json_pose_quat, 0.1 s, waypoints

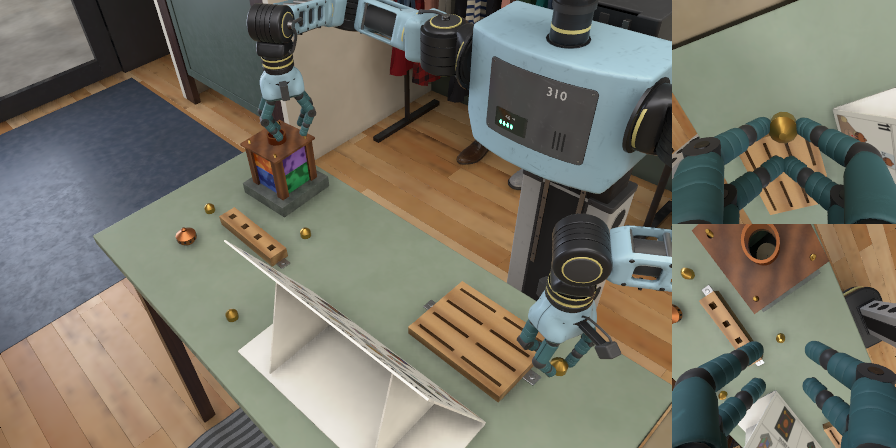R 343 -414 251, 0 0 -100, -87 50 0, 34, tips 18 -25 132, 19 26 131, -19 25 131, -19 -25 131. L 386 236 150, 0 0 -100, 94 -33 0, 18, tips 19 16 131, 19 -18 131, -19 -6 128, -19 6 128. Base. Camera 903 435 895, -45 -59 -67, -74 67 -10
{"right": {"position": [0.343, -0.414, 0.251], "rotation": [0.000, 0.500, -0.866, 0.000], "gripper": 0.034, "thumb": [0.018, -0.025, 0.132], "index": [0.019, 0.026, 0.131], "middle": [-0.019, 0.025, 0.131], "ring": [-0.019, -0.025, 0.131]}, "left": {"position": [0.386, 0.236, 0.150], "rotation": [0.001, 0.815, 0.580, -0.001], "gripper": 0.018, "thumb": [0.019, 0.016, 0.131], "index": [0.019, -0.018, 0.131], "middle": [-0.019, -0.006, 0.128], "ring": [-0.019, 0.006, 0.128]}, "base": [0.000, 0.000, 0.000]}

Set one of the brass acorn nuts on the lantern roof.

{"right": {"position": [0.343, -0.412, 0.252], "index": [0.019, 0.025, 0.131]}, "left": {"position": [0.386, 0.238, 0.150], "rotation": [-0.001, 0.819, 0.574, 0.000], "gripper": 0.004, "thumb": [0.019, 0.003, 0.126], "index": [0.019, 0.004, 0.122], "middle": [-0.019, 0.003, 0.124], "ring": [-0.019, -0.003, 0.124]}, "base": [-0.005, -0.020, 0.000]}
